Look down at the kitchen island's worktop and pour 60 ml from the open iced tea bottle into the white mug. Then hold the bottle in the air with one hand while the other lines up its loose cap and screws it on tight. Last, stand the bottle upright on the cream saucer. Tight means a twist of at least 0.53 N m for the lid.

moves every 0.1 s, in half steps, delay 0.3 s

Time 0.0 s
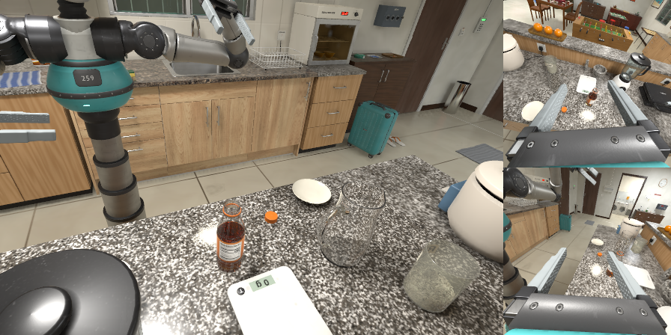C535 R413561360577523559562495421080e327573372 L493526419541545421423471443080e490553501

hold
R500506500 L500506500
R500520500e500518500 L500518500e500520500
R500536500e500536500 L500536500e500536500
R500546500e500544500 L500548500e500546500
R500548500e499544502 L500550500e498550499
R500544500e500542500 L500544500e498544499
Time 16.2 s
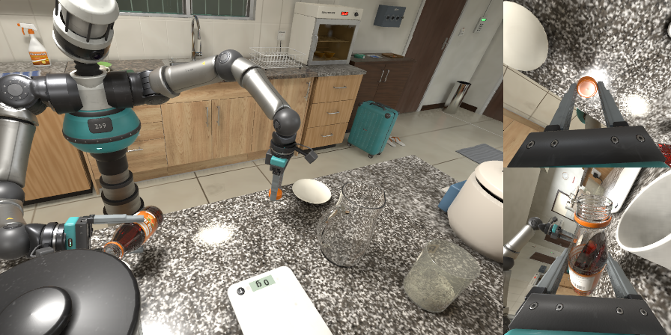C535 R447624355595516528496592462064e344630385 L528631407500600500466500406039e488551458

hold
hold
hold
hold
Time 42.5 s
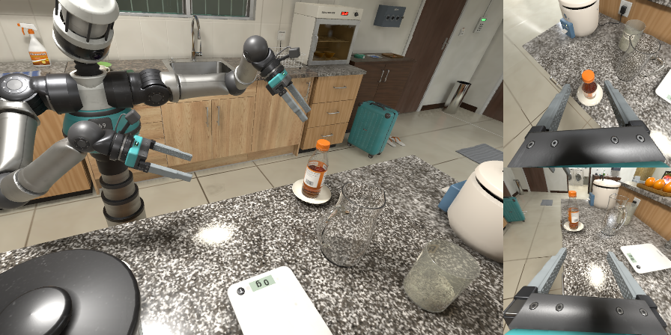C535 R469600390590540516517501402080e360616377 L547578437570568479471500404066e490578502

done
